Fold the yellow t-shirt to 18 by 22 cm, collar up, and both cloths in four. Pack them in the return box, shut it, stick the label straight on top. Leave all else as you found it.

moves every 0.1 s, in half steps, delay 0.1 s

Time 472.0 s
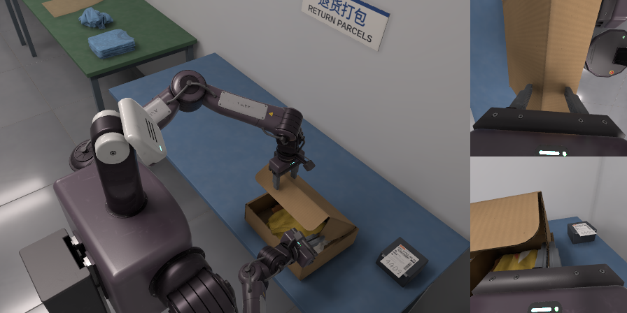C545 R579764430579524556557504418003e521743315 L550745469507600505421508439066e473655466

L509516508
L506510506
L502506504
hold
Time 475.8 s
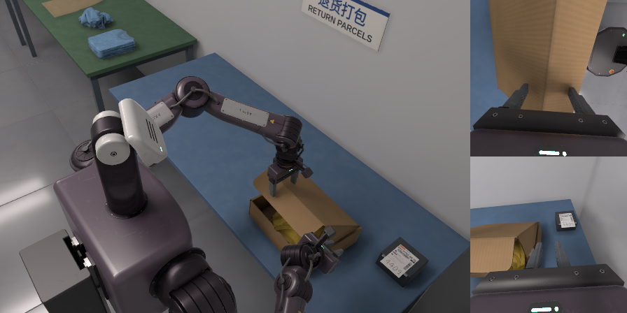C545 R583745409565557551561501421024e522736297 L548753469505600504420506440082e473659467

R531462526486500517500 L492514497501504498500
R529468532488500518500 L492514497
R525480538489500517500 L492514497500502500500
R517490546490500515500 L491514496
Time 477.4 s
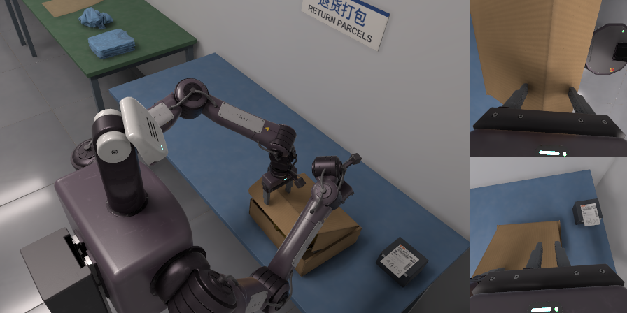C545 R590736449540587530558502418024e527730365 L545762467504600503418505443082e472663469

hold
hold
R500500500
hold
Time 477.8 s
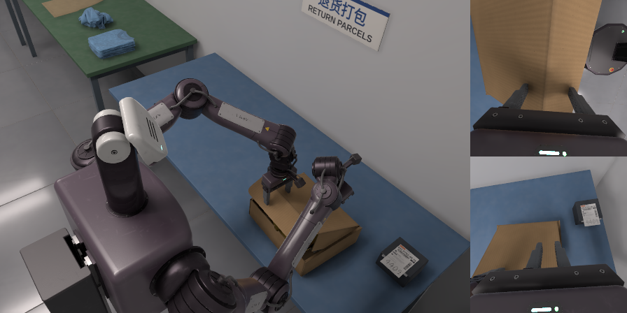C545 R590736449540587530558502418024e527731365 L545762467504600503418505443082e472663469

hold
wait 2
L495498497 B501500500
L493498496 B503500500
L490500493 B505500500
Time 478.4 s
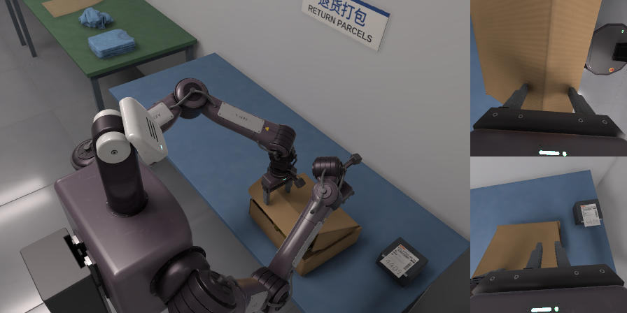C545 R590736449540587530558502418024e528730365 L544761467504600503418505443082e472663469

L488500492 B506500500
L487500491 B508500500
L483500489 B509500500
L482500488 B510499500
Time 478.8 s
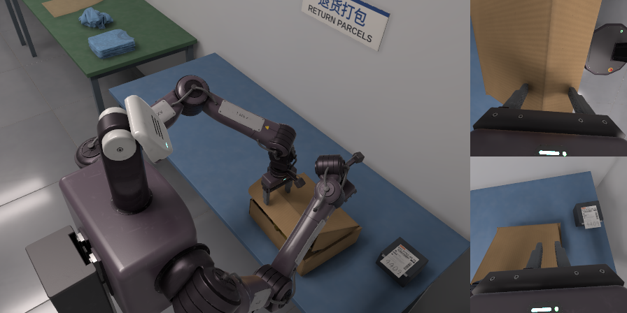C545 R593736451540587530558502418024e530730367 L544762467504600503418505443082e473662472

L478498485 B511499500
L478498483 B513500500
L477500480 B514500500
L476500482 B514500500
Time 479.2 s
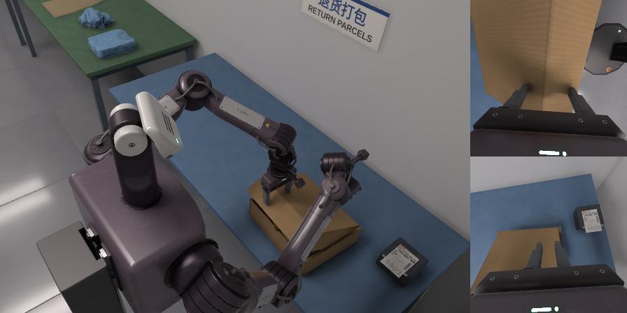C545 R597736454540587530558502418024e534730370 L544761467504600503418505443082e474662477

L475500480 B515500500
L473498479e491496506 B516500500
L473500479e492494504 B516499500
L473500479 B516499500
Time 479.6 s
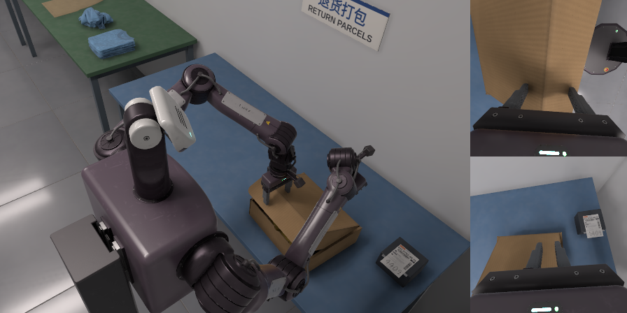C545 R602736459540587530558502418024e539730374 L544761467504600503418505443082e476661484

L473498479 B516500500
L474498478 B516500500
L473500479 B515499500
L475500480 B515499500
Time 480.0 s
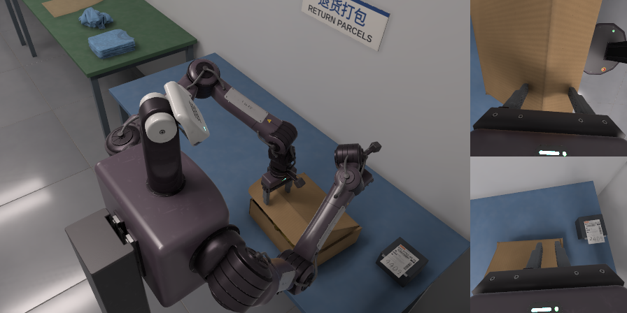C545 R608737463540587530558502418024e545730378 L544762467504600503418505443082e479660490

L476498482 B514500500
L476498482 B514500500
L478500483 B513500500
L481500485 B511500500
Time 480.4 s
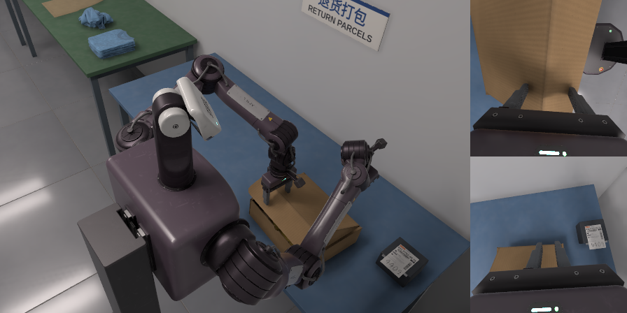C545 R613736467540587530558502418024e550730382 L544761467504600503418505443082e482660495

L483500486 B510500500
L482498488 B509500500
L486498488 B508500500
L490500491 B506499500
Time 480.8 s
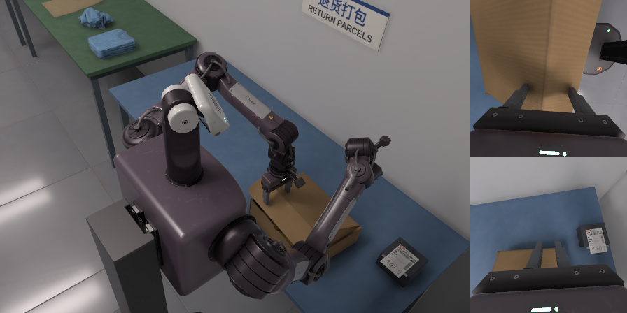C545 R616737469540587530558502418024e553730385 L544761467504600503418505443082e484660499

L493500493e500496500 B504499500
L496498495e500496500 B503500500
L496498495e504500498
hold
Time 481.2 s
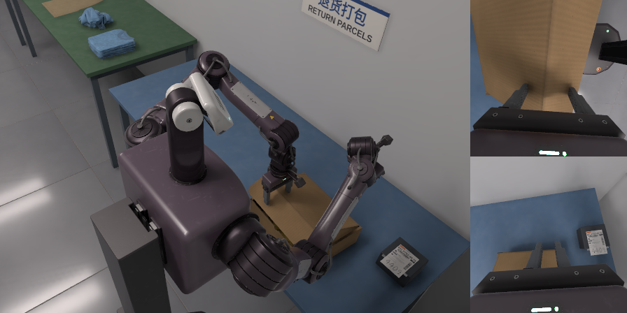C545 R618736470540587530558502418024e555730386 L545761467504600503418505443082e486659501

hold
hold
R498506503500500500540 L498498499
R495516511499500502540
R493528517498500503540
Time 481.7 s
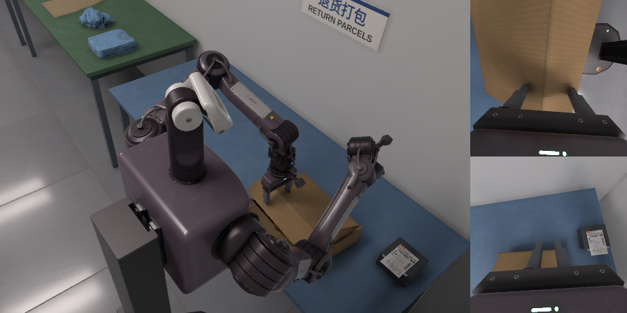C545 R618737471540587530558502418024e555730386 L544761467504600503418505443082e486659501

R492538523497500505540
R489548527497500505540
R488552528497500505540
R488554528497500505527
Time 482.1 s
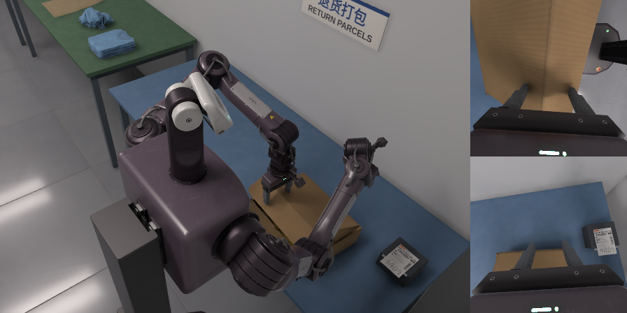C545 R616746476537589528558502418061e556729387 L544761467504600503418505443082e486659501

R489556527497500505500
R490558522497500505500
R489558519497500505500
R489558517496500507500
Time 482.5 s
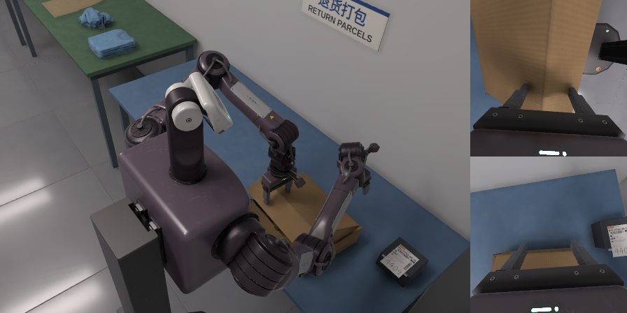C545 R614759483533591525557502418088e557727390 L544761467504600503418505443082e486659501

R488558514497500505500
R489558512497500505500
R490560508497500505500
R491560506499498504500
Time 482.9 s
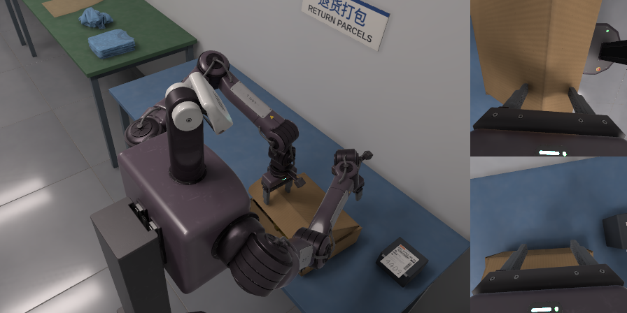C545 R612773486529593522557501418088e557724393 L544761467504600503418505443082e486659501

R491560506499498504500
R493554503498500503500
R494546501498500503500
R494534501
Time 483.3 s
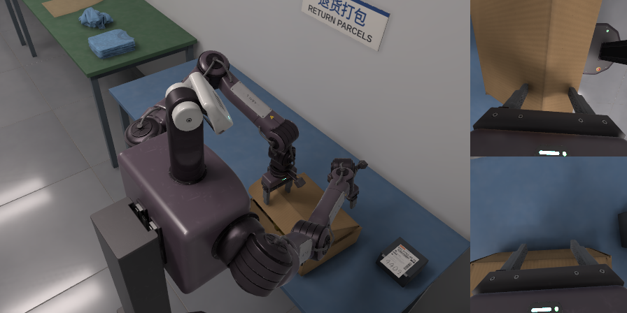C545 R611786488526595520557502418088e556721397 L544761467504600503418505443082e486659501

R494522498499500502500
R496510495
hold
hold
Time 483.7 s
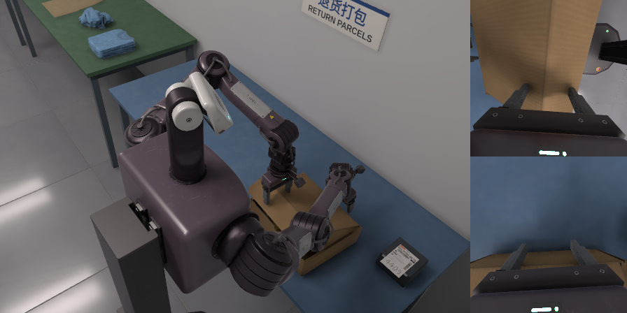C545 R611793489524595519557502418088e556717401 L544761467504600503418505443082e486659501

hold
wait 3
R496496492
hold
R497496493
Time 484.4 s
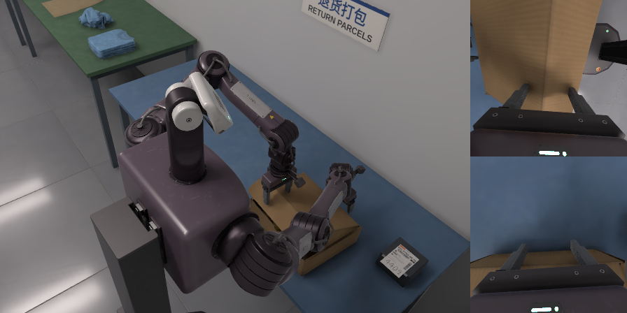C545 R611792489524595519558502418088e556718400 L544761467504600503418505443082e486659501

hold
hold
R494498494
R493498493
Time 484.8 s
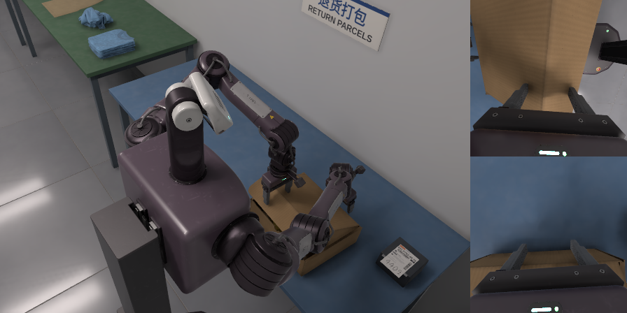C545 R611792488524595519558502418088e556718400 L544761467504600503418505443082e486659501

R491498489
R489496488 L499500497
R486498488 L499502497503500495500
R486498488498500499500 L499506497506498492500
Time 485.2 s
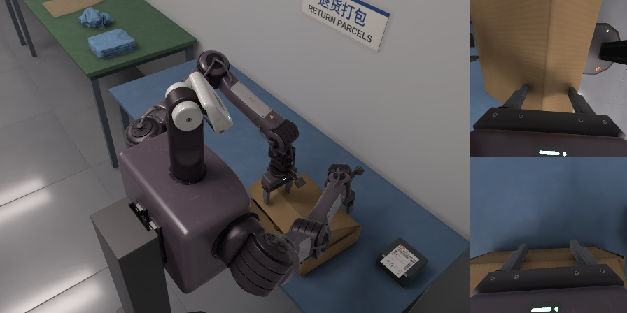C545 R609792487524595519558502418088e555721397 L544761467504600503418505443082e486659501

R488498489499498497500 L498512499507498490500
R485498490 L498518499508498488500
R483500489500496500500 L498518499508496488500
R483502489497496501500 L501516498507496490500
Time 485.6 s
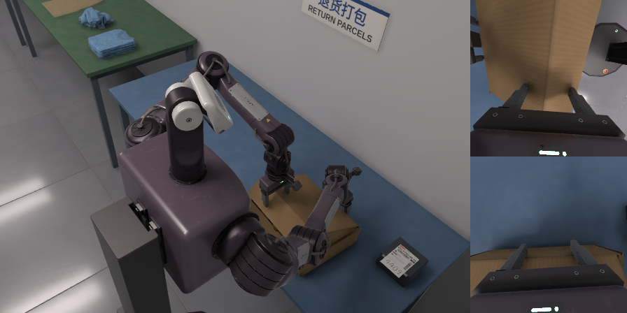C545 R607792486525595519558501418088e554725394 L544764467511599508419513442082e485660501

R483502489497496501500 L503516499506498492500
R482504488497494501500 L504516501504498493500
R483506489 L504514501503498495500
R483506489 L506512502503498495500
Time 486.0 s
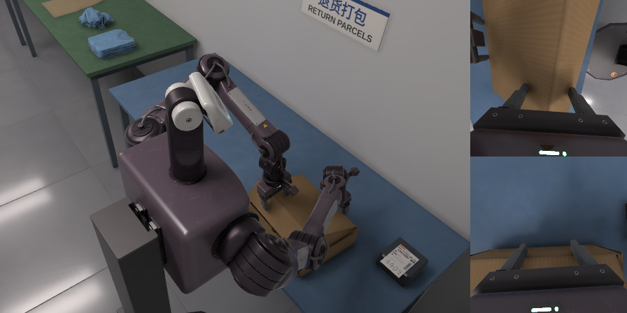C545 R605791485525595520559501419088e554727392 L544768467516598512422520441082e486663502

R485506490497496501500 L506508502
R487506491 L506506502502498497500
hold
hold
